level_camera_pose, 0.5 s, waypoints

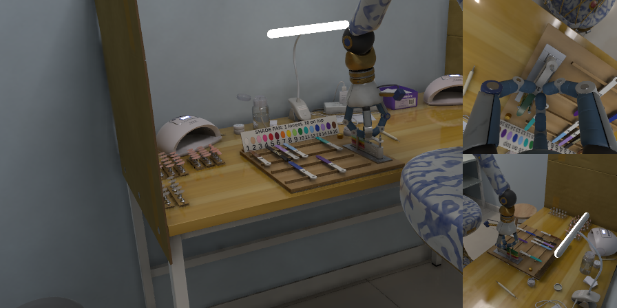R 315 417 1244, 11 99 3, -93 11 -36, 11, tips 0 -16 133, 11 7 132, -10 7 132. Base. Camera 477, -2 33 94, 100 8 0
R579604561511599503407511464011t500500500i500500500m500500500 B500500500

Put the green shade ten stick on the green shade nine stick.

R579608561512599502407512465016t500499499i504501500m495501500
